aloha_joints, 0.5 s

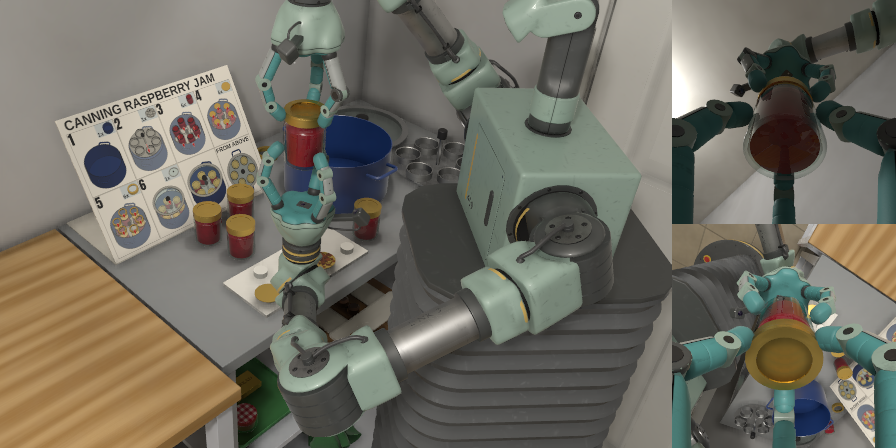R joints 140 1 -96 68 -89 130 -109, 391 50 490, -1 0 -100, 67 -74 0, 52, tips 0 -34 146, 29 17 146, -30 17 146. L joints 71 22 -100 111 25 123 -17, 391 51 424, 0 0 100, -47 -88 0, 56, tips 0 36 147, 30 -18 147, -32 -18 147. Torso joints 379. Base. Camera 441 919 926, -9 -81 -58, -100 8 6
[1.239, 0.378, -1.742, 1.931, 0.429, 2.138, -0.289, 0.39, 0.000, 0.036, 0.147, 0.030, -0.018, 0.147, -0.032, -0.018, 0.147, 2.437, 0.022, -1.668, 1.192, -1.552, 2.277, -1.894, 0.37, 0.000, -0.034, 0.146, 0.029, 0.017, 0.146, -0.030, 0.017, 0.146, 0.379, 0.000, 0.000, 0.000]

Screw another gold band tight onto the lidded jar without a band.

[1.239, 0.378, -1.742, 1.931, 0.429, 2.138, -0.289, 0.26, 0.000, 0.018, 0.141, 0.010, -0.006, 0.138, -0.010, -0.006, 0.139, 2.439, 0.020, -1.674, 1.198, -1.549, 2.272, -1.396, 0.26, 0.000, -0.016, 0.140, 0.005, 0.003, 0.135, -0.005, 0.004, 0.136, 0.379, 0.000, 0.000, 0.000]
